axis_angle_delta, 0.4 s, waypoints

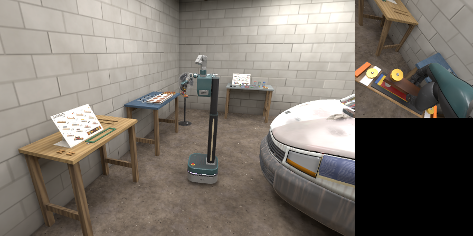R 330 -423 250, -1 1 -100, 94 35 0, 22, tips 15 27 124, 24 64 126, 7 64 125, -10 43 56, -22 42 51. Base. Camera -39 2244 768, 16 -93 -33, -99 -17 0

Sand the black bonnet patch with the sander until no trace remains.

position: 0.0 0.0 0.2; gripper: 0.7; thumb: 0.3 3.1 -1.2; index: -0.2 -1.6 -0.6; middle: -0.1 -1.6 -0.8; ring: 0.0 0.0 0.0; little: 0.1 -0.1 0.1
base: -0.1 -0.3 -1.4
